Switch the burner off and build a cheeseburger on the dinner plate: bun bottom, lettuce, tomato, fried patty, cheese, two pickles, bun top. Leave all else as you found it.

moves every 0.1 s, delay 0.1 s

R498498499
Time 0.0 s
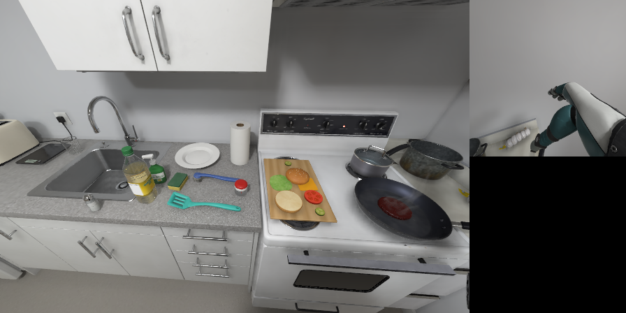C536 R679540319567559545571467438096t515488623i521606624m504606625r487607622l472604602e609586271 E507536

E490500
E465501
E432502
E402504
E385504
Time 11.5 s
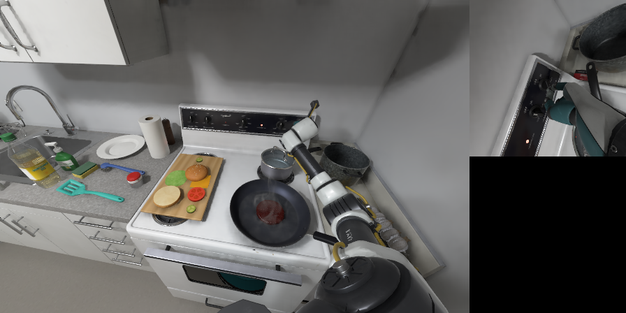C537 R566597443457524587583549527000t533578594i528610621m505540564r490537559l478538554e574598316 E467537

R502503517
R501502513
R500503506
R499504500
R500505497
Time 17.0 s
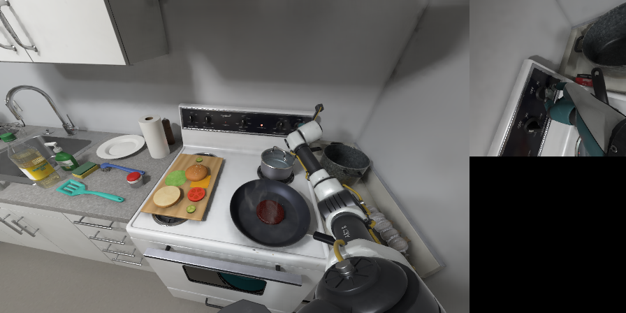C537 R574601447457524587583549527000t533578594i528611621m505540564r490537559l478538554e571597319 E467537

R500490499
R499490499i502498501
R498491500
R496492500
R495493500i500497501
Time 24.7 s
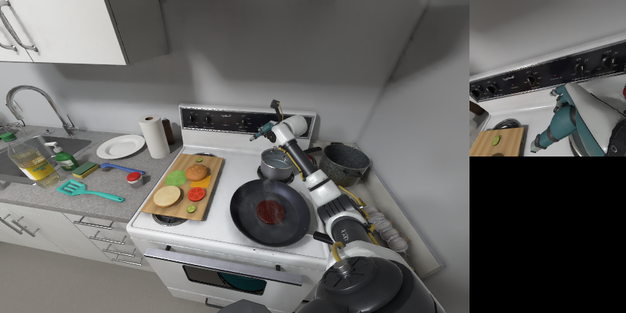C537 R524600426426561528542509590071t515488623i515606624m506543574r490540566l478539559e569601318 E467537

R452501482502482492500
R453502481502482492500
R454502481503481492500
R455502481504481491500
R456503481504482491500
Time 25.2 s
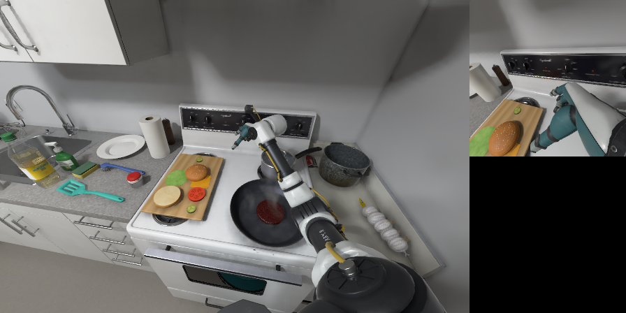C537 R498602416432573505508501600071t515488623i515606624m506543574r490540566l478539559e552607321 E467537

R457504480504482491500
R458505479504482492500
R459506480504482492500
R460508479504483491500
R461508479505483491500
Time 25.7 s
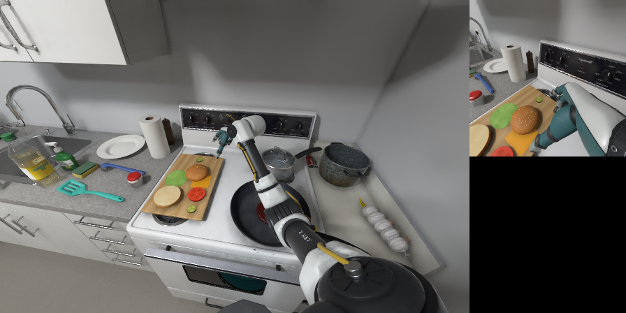C537 R477606405444583490476495597071t515488623i515606624m506543574r490540566l478539559e533609321 E467537

R461509478505482491500
R462509479505482491500
R463510477505482492500
R464510476505482492500
R464511475505482492500
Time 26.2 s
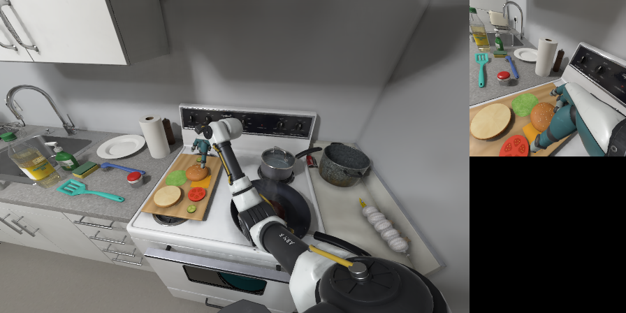C537 R458612395462591483446493584071t515488623i515606624m506543574r490540566l478539559e515609318 E467537

R465510475505482492500
R466510474505482493500
R467511473505482493500
R469512473505483493500
R471512474505484494500
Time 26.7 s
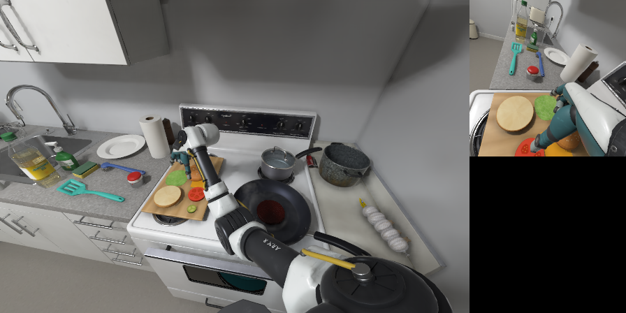C537 R441618382481596482421495562071t515488623i515606624m506543574r490540566l478539559e500607312 E467537

R476515477504486495500
R480518480503488496500
R487520485502492498500
R493520491501496499500
R498513496
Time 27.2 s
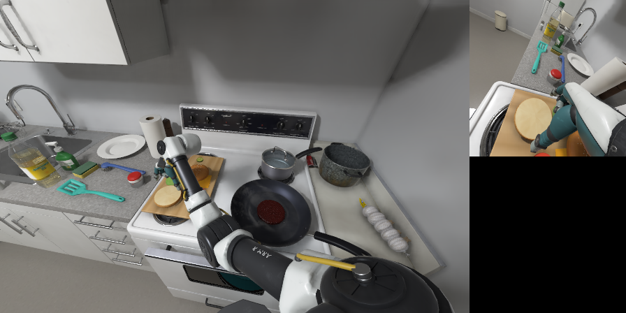C537 R431626373492599485409499543071t515488623i515606624m506543574r490540566l478539559e491607305 E467537

hold
R500499498501500500500
hold
hold
R497505500
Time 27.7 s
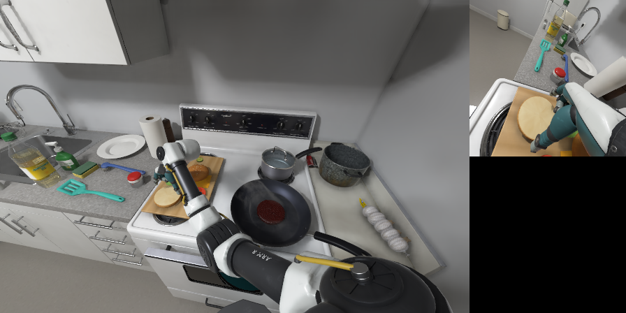C537 R430631371493599486409499541071t515488623i515606624m506543574r490540566l478539559e491608303 E467537

R494511501
R495514500
R498513499
R500513498
R500511499
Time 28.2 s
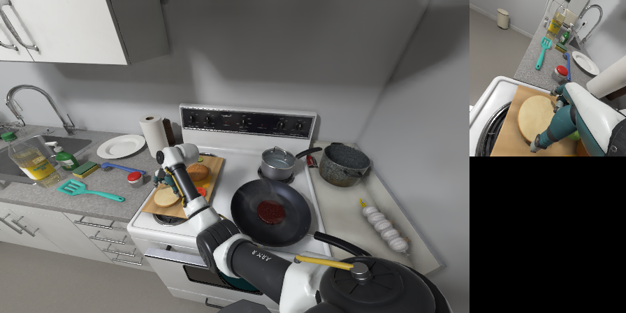C537 R428637372493599486409499541071t515488623i515606624m506543574r490540566l478539559e491609303 E467537

R500510499
R500509499
R500509498
R500508498
R500507498
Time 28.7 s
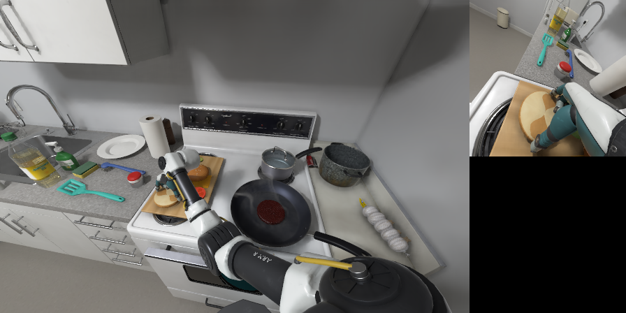C537 R428643372493599486409499541072t515487623i515606624m506543574r490540566l478539559e492610302 E467537

R500506499t501501500
R500505499
R500504498i500498501
R500503498
hold
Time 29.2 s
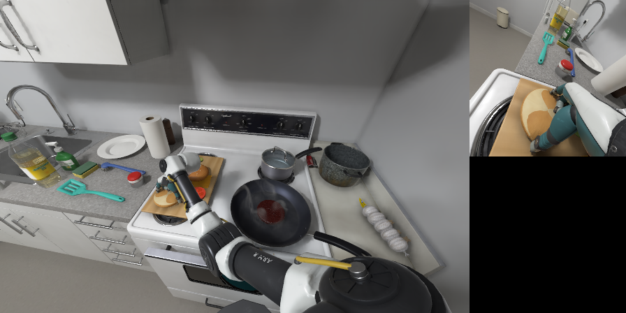C537 R428646372492599486409499541073t515487623i515608623m506543574r490540566l478539559e492611302 E467537

Ri500496502
hold
Rt500502501i500495502
hold
Rt500502500
R500501498t499511503i499491503
R500498498t500510502i500487502
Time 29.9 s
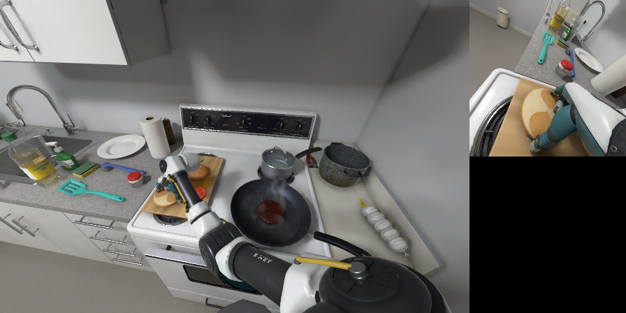C537 R428646372492599487409498541072t516488623i515607623m506543574r490540566l478539559e492611302 E467537

R500496498t500510502
Rt500506500i500492501
R500497498t500504500i500495500
R500496498t500504500
R500495498t500504501i500494501m500500499
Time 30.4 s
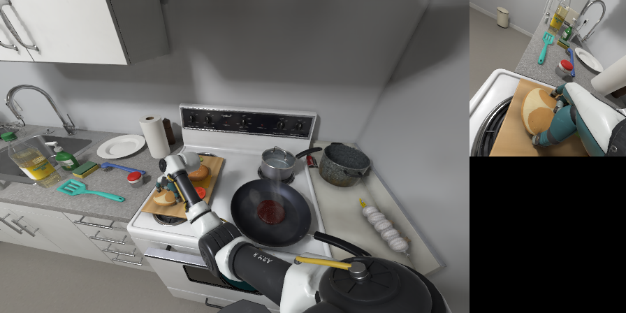C537 R428645372493599486409499541057t515497624i515595625m506543574r490540566l478539559e492611302 E467537

R500493499t500509501i500490501m500500498r500500498l501500499
R499491499t500513501i500486501m500500497r500500497l501500497
R499489499m500500497
R500488499m500500497r500500497l501500497
R500487499t500502500i500498499m500500497r500500497l501500498
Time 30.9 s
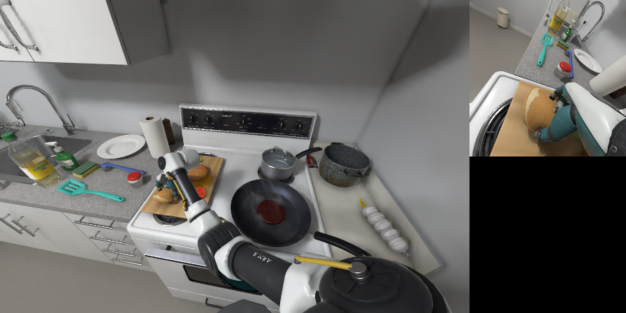C537 R428642372493599486409499541040t516508625i515583626m506543571r490540563l479539557e492610302 E467537

R500486498t500499499i500501498m500500497l500500498
R500484498i500502498m500500497r500501498l500501498
R500483499t500498500i500503498m500501499l500501499
R499482499m500500501r499501501l500501501
R499480498t500499500i500501499m500500503r499500502l500500502
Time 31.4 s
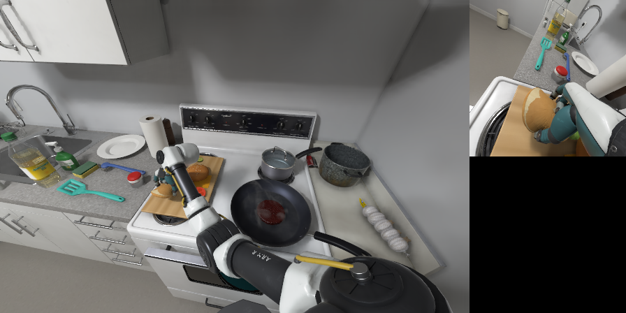C537 R429635372493599486409499541044t516505625i515586624m506544567r491541560l479540554e491609303 E467537

R500480498r500500503l500499502
R500482498i500500499m500500503l500499502
R500488499r500500502
Rm500500502l500500502
Rr500500501
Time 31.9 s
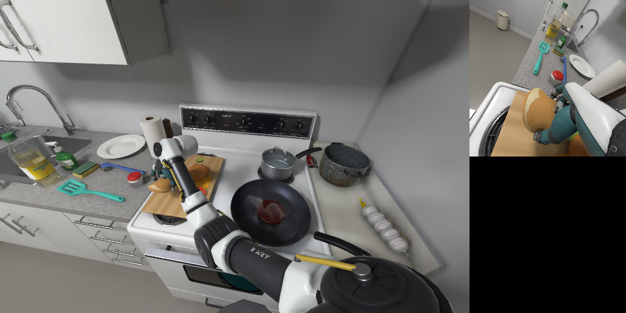C537 R429627372493599486409499541047t516504625i515588622m506544571r490541563l478539557e489606304 E467537

Rm500500501r500500501
Rt499500500m500500501
hold
Rm500500501r500500501
R500498498
hold
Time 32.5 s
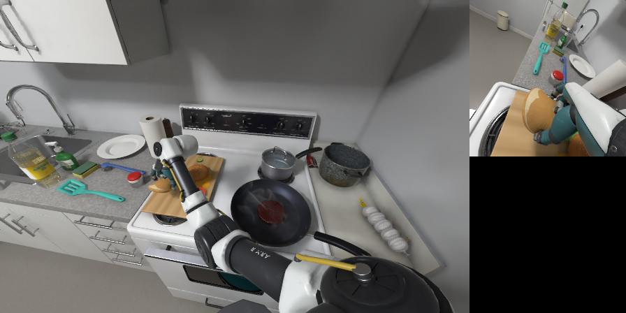C537 R429627372493599486409499541047t515503624i515588622m506544573r490541565l478539558e490606305 E467537

hold
hold
R508496503499502501500
R517494509498505502500
R528490514497506502500
R534485516497507502500
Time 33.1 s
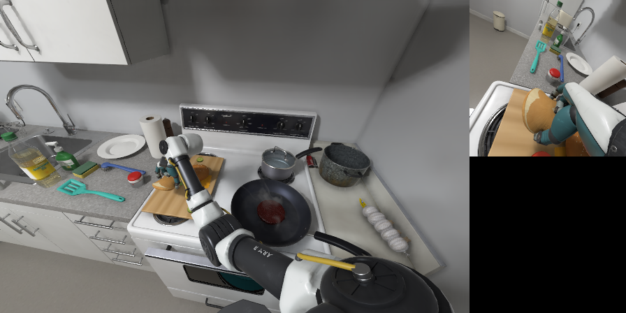C537 R433626374491598484411498545047t515503624i515588622m506544573r490541565l478539558e492607306 E467537

R541480515497507501500
R545477513497507501500
R547474512498507501500
R547472512498507502500
R546473511498508503500
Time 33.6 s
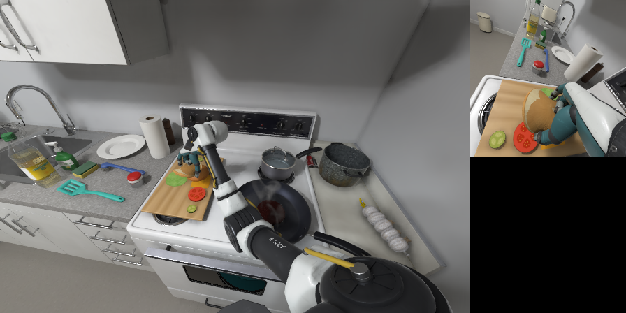C537 R452617381486597482416498555047t515503624i515588622m506544573r490541565l478539558e507609314 E467537

R546474512498510504500
R544476511498511505500
R540479509497510505500
R535481506497509504500
R530482503497507503500
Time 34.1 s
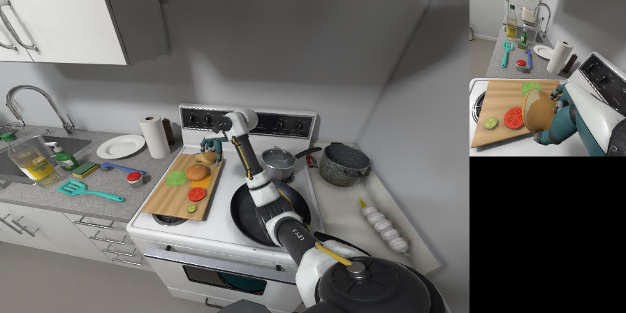C537 R476605388475595481428495569047t515503624i515588622m506544573r490541565l478539558e529608322 E467537

R522484499498505502500
R517486497498503501500
R509491496
hold
hold
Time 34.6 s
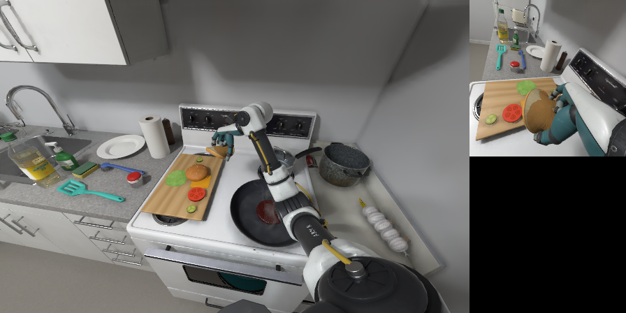C537 R485599388472594480433496574047t515503624i515588622m506544573r490541565l478539558e542605324 E467537

hold
hold
R500498499
B503504499
B507510497
B512518495
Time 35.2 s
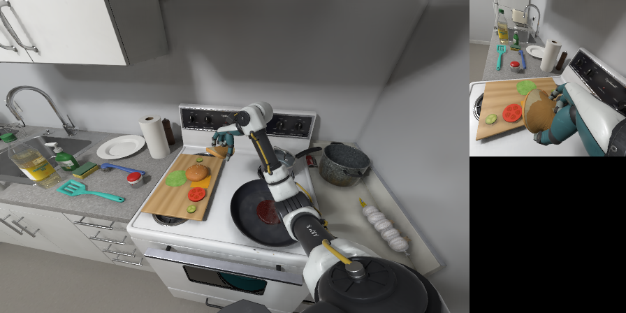C537 R485599389471594480433496574047t515503624i515588622m506544573r490541565l478539558e541604324 E467537

B518525494
B523532492
B527538490
B530542488
B534547487
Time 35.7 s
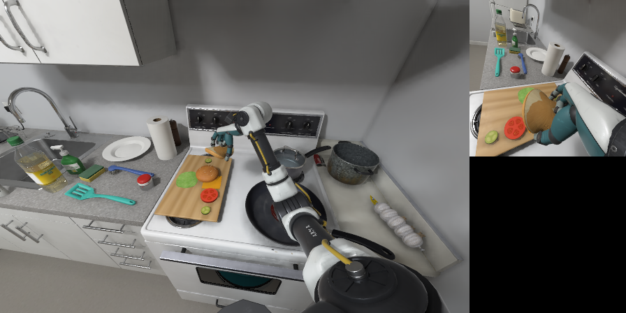C537 R485599388472594480433496574047t515503624i515588622m506544573r490541565l478539558e543605324 E467537

B537552486
B538554485
B539555485
B540555485
B541556485
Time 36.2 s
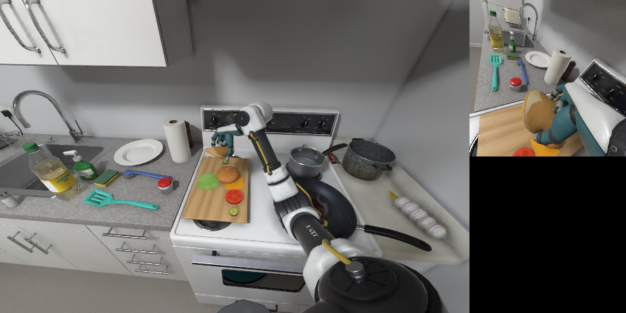C537 R485599388472594480433496574047t515503624i515588622m506544573r490541565l478539558e545605324 E467537

B539554485
B538554486
B535550487
B532545488
B529541489
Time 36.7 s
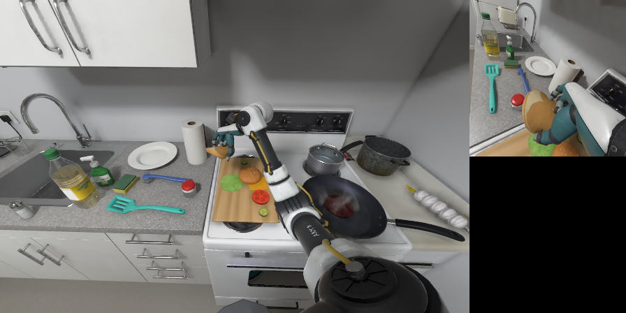C537 R486599388472594480433496574047t515503624i515588622m506544573r490541565l478539558e546604324 E467537

B525534490
B521529492
B516523494
B510515496
B505507498
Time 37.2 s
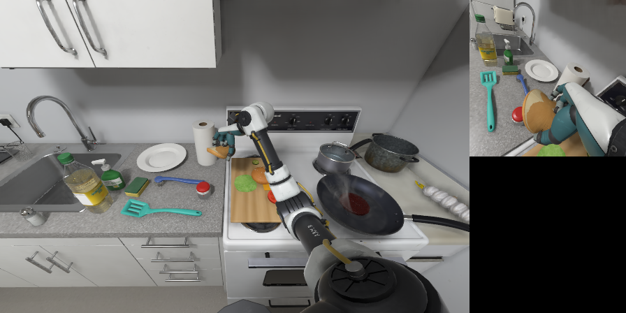C537 R486599389472594480433496574047t515503624i515588622m506544573r490541565l478539558e546604324 E467537

B502504499
B504507498
B509513496
B515520494
B519527493
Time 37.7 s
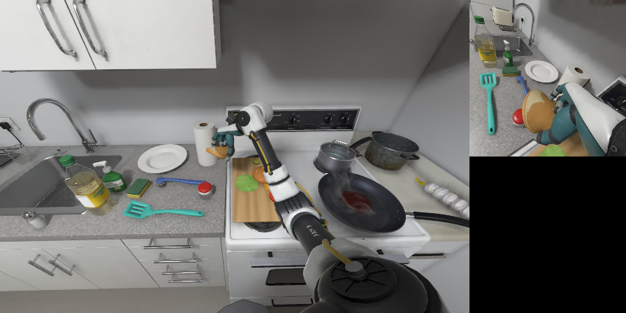C537 R484599388471594480433495574047t515503624i515588622m506544573r490541565l478539558e541605324 E467537

B523533491
B527538490
B531543488
B534547487
B536550486
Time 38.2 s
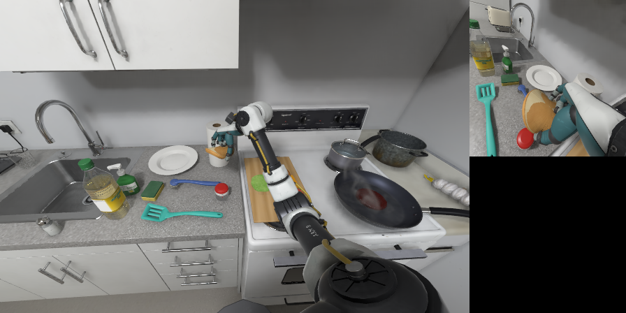C537 R485599388472594480433496574047t515503624i515588622m506544573r490541565l478539558e544605324 E467537

B538553485
B540555485
B541557485
B541557484
B541557484
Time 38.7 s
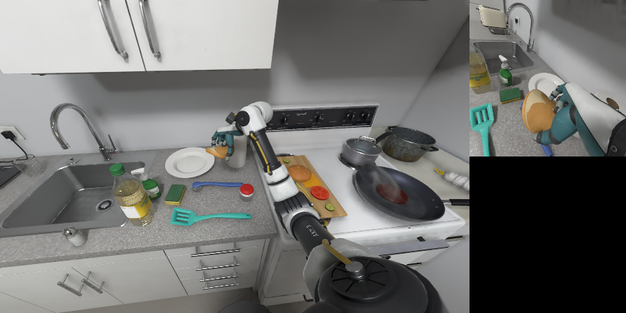C537 R485599388472594480433496574047t515503624i515588622m506544573r490541565l478539558e545605324 E467537

B539555485
B539554485
B537550486
B533546487
B530543488
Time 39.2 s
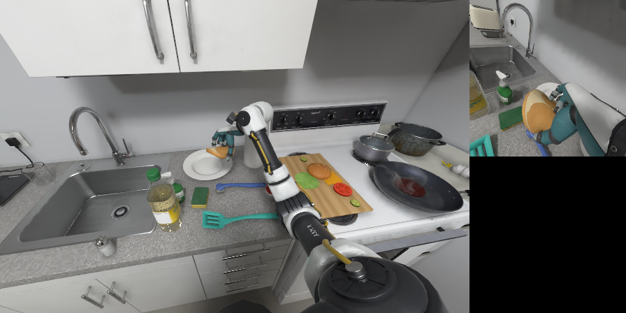C537 R486599389472594480433496574047t515503624i515588622m506544573r490541565l478539558e546604324 E467537

B527539489
B523532491
B519526493
B514520495
B509513496
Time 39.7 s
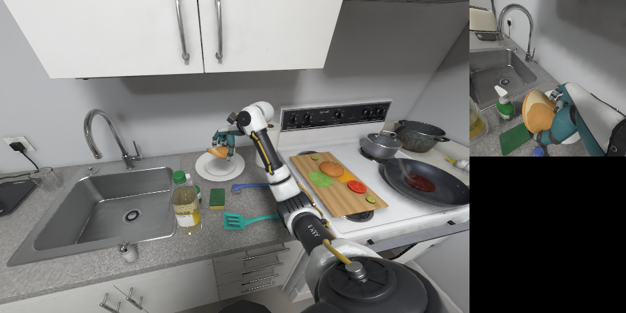C537 R486599389472594480433496574047t515503624i515588622m506544573r490541565l478539558e546604324 E467537

B505507498
hold
hold
hold
hold
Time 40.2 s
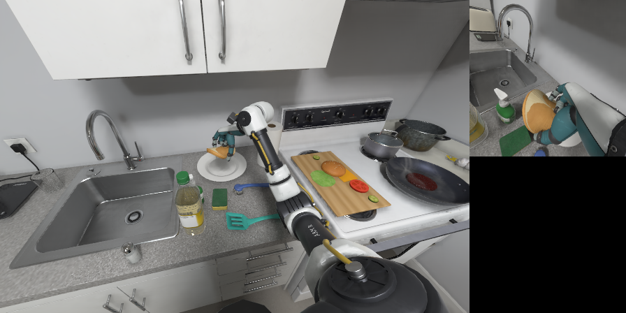C537 R486599389472594480433496574047t515503624i515588622m506544573r490541565l478539558e543604324 E467537

R497499500
R498501505499504501500
R499503513499507501500
R500508521499511501500
R499515527499514500500
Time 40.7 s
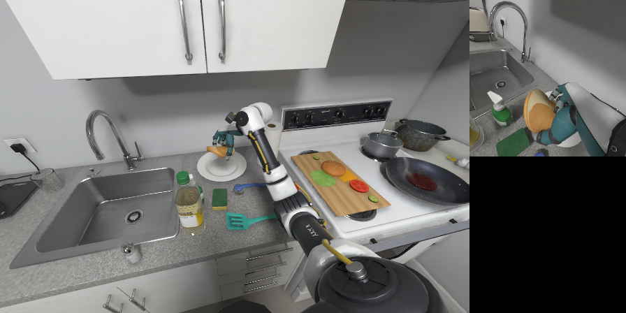C537 R485600393470593480438496578047t515503624i515588622m506544573r490541565l478539558e541604324 E467537

R497525530500517498500
R495532532501518496500
R494536533501519495500
R495538534501520495500
R496538533501520496500
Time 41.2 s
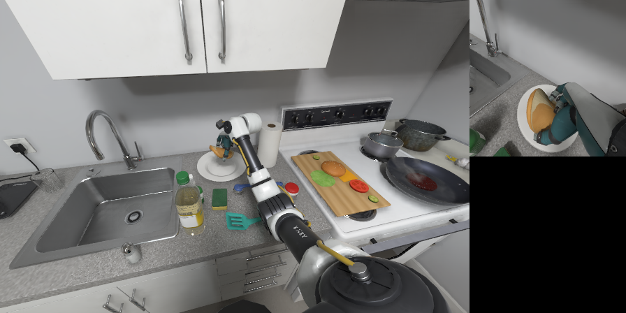C537 R483616410469594489464499593047t515503624i515588622m506544573r490541565l478539558e530606323 E467537

R498536532502520496500
R499533530502521496500
R499527526501520496500
R499521521501519497500
R499517517501517497500
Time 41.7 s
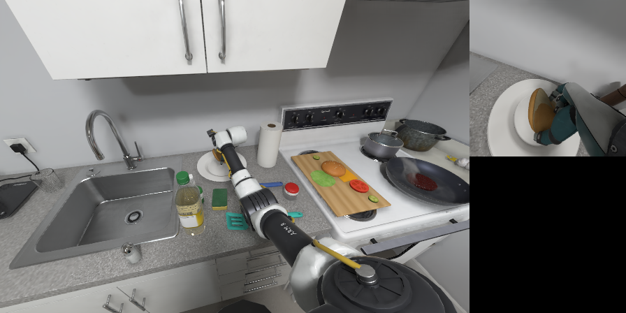C537 R483632424472596498494500600047t515503624i515588622m506544573r490541565l478539558e517601324 E467537

R499518511501513497500
R500522506501509498500t500497500i500503503m500500501r500500501l501500501
R500524501501505499500
R500523499t500498500m500500501
R500517498i500503501
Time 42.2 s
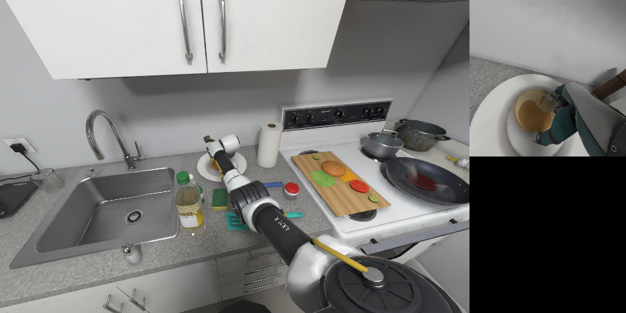C537 R483645431476597504514500599050t515501625i515590625m506544574r490541566l479539559e510595326 E467537

R500512498t500497500i500506500
R500506498t500487499i500517498
Rt500485497i500517496
Rt500491498i500514495
hold
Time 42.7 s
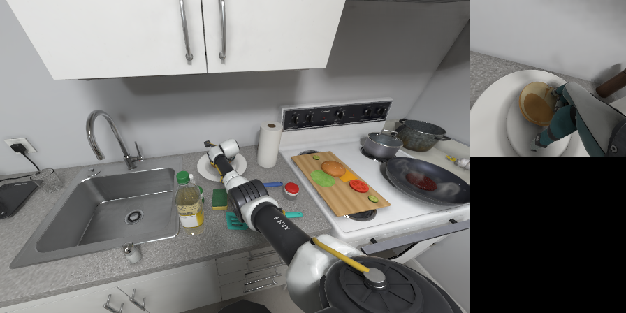C537 R482650431476597505514499599072t515487623i515606623m506544574r490541566l479539559e509594326 E467537

Ri500506497
hold
hold
R500490498i500504498
R500482498
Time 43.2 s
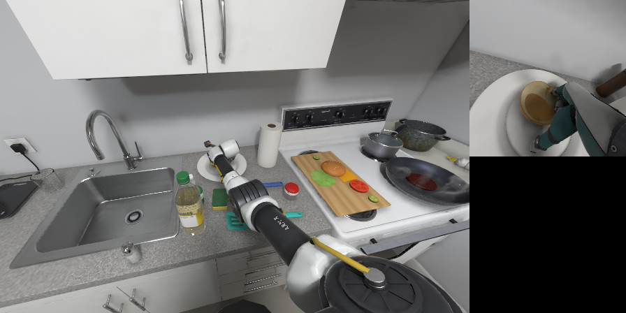C537 R483650431476597504514499599073t515487623i515608623m506544574r490541566l479539559e509594326 E467537

R500475497i500503498
R501473495i500499500
R501475493
R502481491
R501489493i500502499
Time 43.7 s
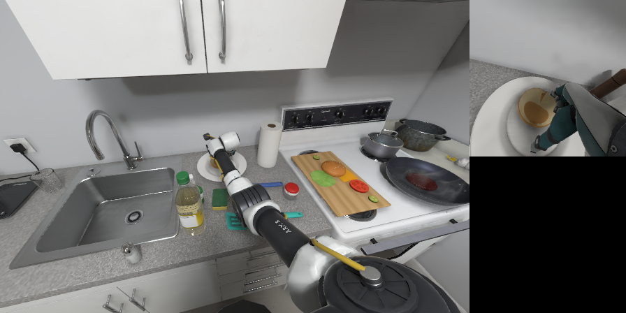C537 R483639429476597504515499599071t515487623i515603625m506544574r490541566l479539559e511598325 E467537

hold
hold
hold
hold
hold
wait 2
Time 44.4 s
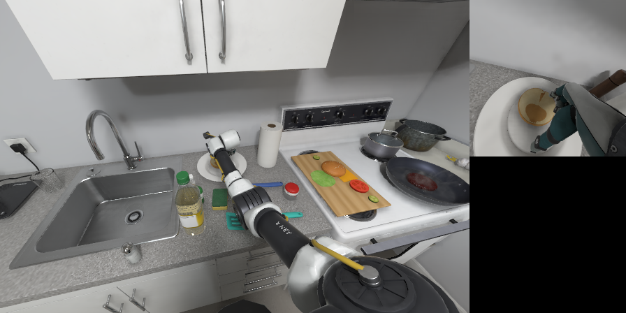C537 R483637428476597504514499599070t515487623i515601625m506544574r490541566l479539559e512599324 E467537

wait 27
R503488497500501500500t500513502i499494500
R508480495500503500500t500517500i499489500
R519481489500508500500t500516498i500491500
R529490482500513501500t500511492i500496498
R538497476500517502500t501512484i500493488
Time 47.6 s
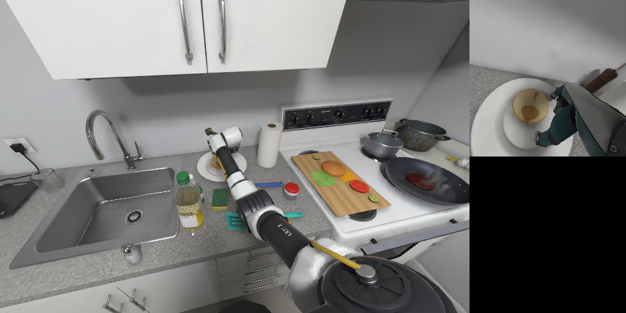C537 R488632426476597506522499598046t515505622i515590626m506544574r490541566l479539559e514602323 E467537

R542500471500520502500t501510486i501489483
R544502468501520502500t500508490i501490484
R544501467501520502500i501496492
R544500468501520502500t500503499i500497498
R543498469502520502500t500503499i500499499
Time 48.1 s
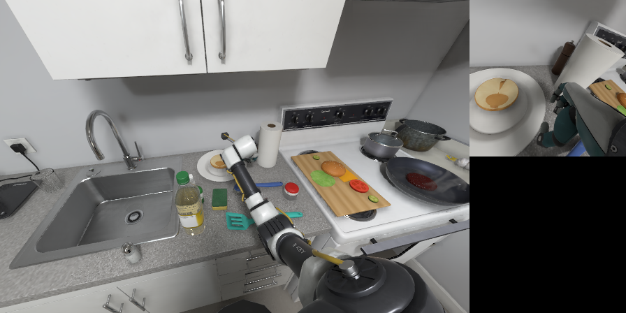C537 R510633412476596516553499585027t516518606i516577608m506544574r490541566l479539559e530617313 E467537

R546496472502520502500t501507499i501495499m500500498r500500498l500500499
R547494477502520502500t500501500i500498499m500501500r500499500l500499500
R549493484501520502500t501503500i501495499m500500498r500500498l500500499
R551492490500520502500t500496501i500501501m500500501r500500501l500500501
R551491498500519502500t500497500
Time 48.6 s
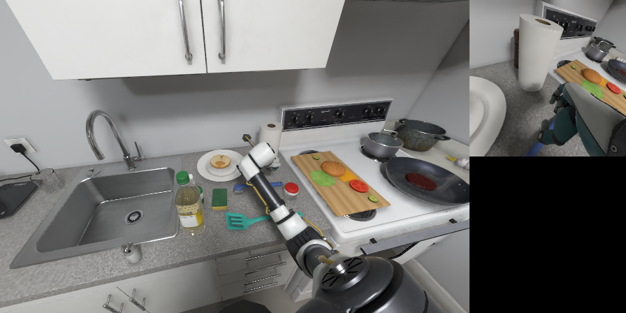C537 R534631402480594527579499561020t516523606i517572607m506544573r490540565l479539559e550621306 E467537

R552489503500520501500
R551489507500520501500m500500501
R550489510500520501500
R548492512501520500500
R545495512501520500500
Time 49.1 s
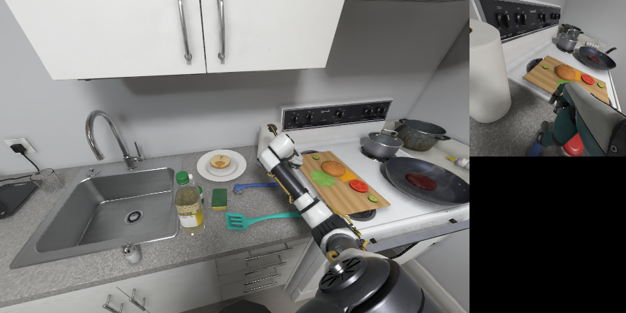C537 R560627405488594533595502530024t516519606i517574608m506544574r490540566l479539560e567612309 E467537

R538498509502519499500
R532498506502517498500
R525496499503515497500
R520491494504512497500
R515489492504510497500
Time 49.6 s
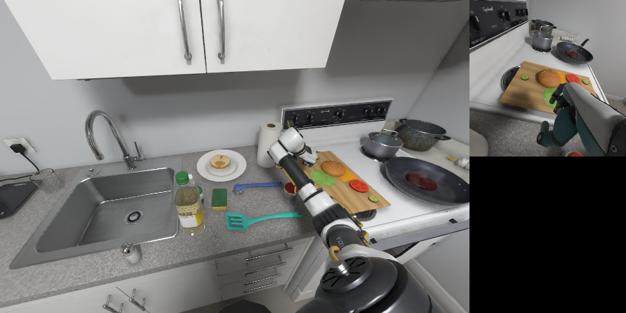C537 R578626409501592538600499500024t516519606i517574608m506544574r490540566l479539560e568606314 E467537

R512489493503507498500
R506493495502504499500
hold
hold
hold
hold
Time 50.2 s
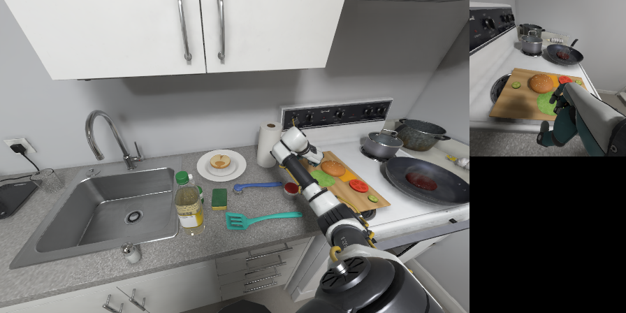C537 R583623407506591542600497491024t516519606i517574608m506544574r490540566l479539560e571605313 E467537

hold
hold
R499498499
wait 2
B503501495
B512503482
B523505467
B528506458
